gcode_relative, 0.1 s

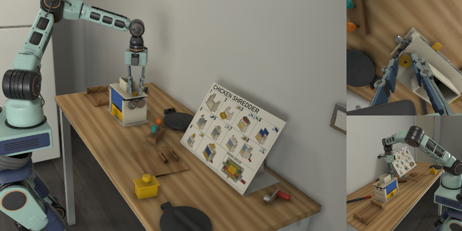R 532 91 176, 1 0 -100, -82 58 -1, 32. Base. Camera -181 -1383 827, 48 77 -43, 86 -50 7

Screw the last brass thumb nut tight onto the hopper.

G91 G1 X0.0 Y0.0 Z0.0 A-0.3 B0.0 C11.9 S31.7
